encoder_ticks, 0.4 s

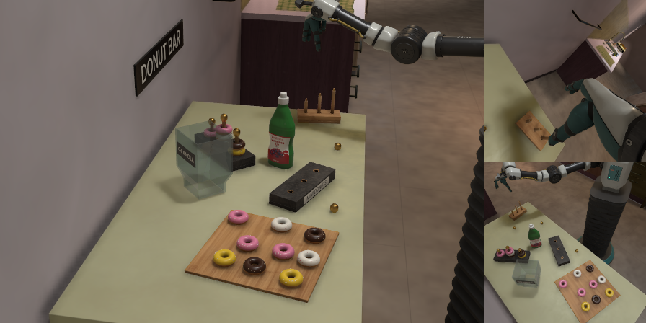R joints 70 44 38 -15 -87 45, 450 -741 288, -2 -2 -100, 5 -100 2, 96, tips 15 -12 123, 23 106 124, 6 106 125, -10 40 66, -21 39 60. Torso joints 451. Base. Camera 1190 1389 935, -20 -87 -45, -98 22 1
2842,2549,2479,1883,1059,2563,96,15,-12,123,23,106,124,6,106,125,-10,40,66,-21,39,60,451,0,0,2048

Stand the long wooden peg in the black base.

2854,2611,2418,1870,1094,2612,96,15,-12,123,23,106,124,6,106,125,-10,41,66,-21,39,60,451,0,0,2048
